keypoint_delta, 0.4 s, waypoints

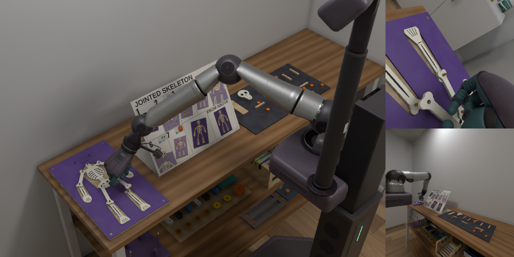R -261 1320 1201, -17 97 15, -61 2 -79, 3, tips 18 33 107, 19 56 108, 7 45 62, -10 42 56, -22 42 51. Base. Camera 1364, 0 66 75, 100 0 0

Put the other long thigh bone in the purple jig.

R495510497507501501513502507t500504497i501495497m500500500r500499501l501500500
